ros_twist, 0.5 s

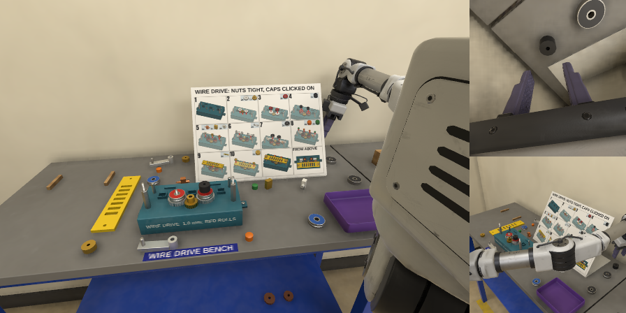R 896 -228 85, 9 24 -97, -94 34 0, 40. Base. Camera 143 184 412, 88 -9 -47, -11 -99 -1

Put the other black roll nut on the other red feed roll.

twist: {linear: {x: -0.002, y: 0.000, z: -0.040}, angular: {x: 0.00, y: 0.00, z: 0.00}}
gripper: {position: 0.040}
cmd_vel: {linear: {x: 0.000, y: 0.000}, angular: {z: 0.000}}
